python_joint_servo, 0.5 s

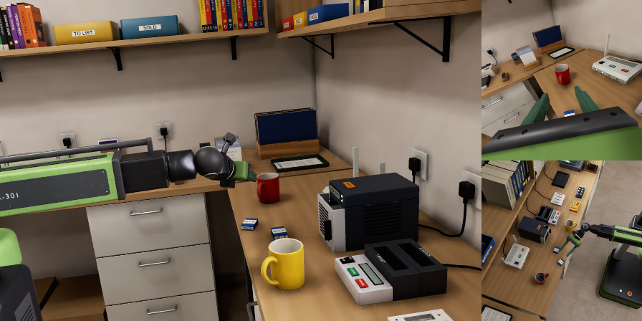R joints 84 78 60 -63 105, 317 -692 174, 81 -38 -44, -42 -91 0, 60. Torso joints 637. Camera -847 -584 539, 96 -9 -26, -12 -99 -9
arm.servo_j([1.472, 0.078, 1.050, -1.098, 1.826])
arm.gripper.move(0.060)
torso.move(0.637)

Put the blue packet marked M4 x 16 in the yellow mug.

arm.servo_j([1.472, 0.078, 1.052, -1.098, 1.825])
torso.move(0.579)
